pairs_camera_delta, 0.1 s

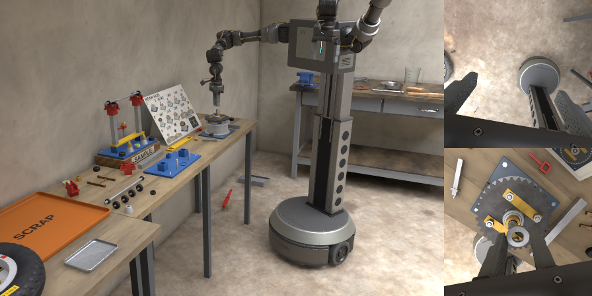R -33 -268 2427, 0 94 35, -43 -32 84, 31. L 445 -391 1740, 0 94 35, -58 -28 77, 110. Base. Camera 785, 0 -94 -35

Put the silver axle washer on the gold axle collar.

R: position x=+2 y=+18 z=-2 rotation rx=-0.2 ry=+0.1 rz=-0.1 grip=-31 | L: position x=+0 y=-1 z=+1 | base forward=+0 left=+0 turn_left=+0.0
